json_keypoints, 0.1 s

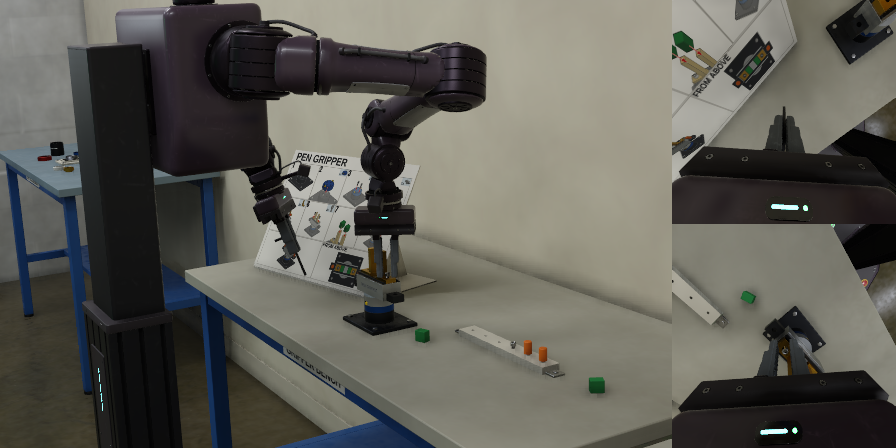R 372 -66 117, 0 0 -100, -81 59 0, 16. L 320 235 110, 25 -23 -94, -65 -76 1, 5. Base. Camera -551 -1636 621, 45 86 -22, 88 -47 -5
{"right": {"points": [371.9, -65.2, 236.8, 386.5, -76.2, 116.9, 357.6, -55.2, 116.8]}, "left": {"points": [290.0, 262.5, 222.6, 312.4, 225.5, 110.0, 328.5, 244.1, 109.7]}, "base": [0.0, 0.0, 0.000]}

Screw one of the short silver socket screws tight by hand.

{"right": {"points": [374.7, -64.9, 237.3, 392.3, -69.6, 117.3, 357.5, -61.3, 117.2]}, "left": {"points": [290.2, 262.9, 222.5, 314.1, 227.6, 109.8, 327.4, 243.0, 109.7]}, "base": [-0.1, 0.0, 0.000]}
